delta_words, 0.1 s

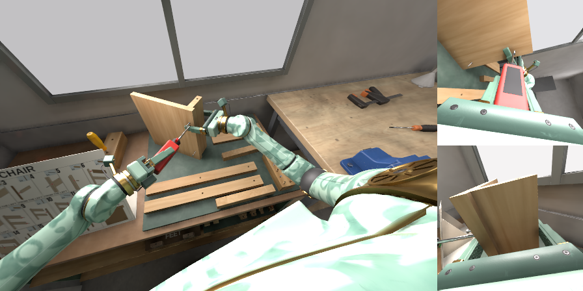R -100 399 467, -91 18 39, 39 0 92, 95. L -163 381 278, 60 14 79, 45 -87 -19, 42. Base. Head -27 50. Camera 625, 0 77 64, 100 0 0

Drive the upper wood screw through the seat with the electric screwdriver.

R left 8 near 12 ccw 1 close 36 L right 7 up 2 away 11 tipaway 1 close 10 B500500500
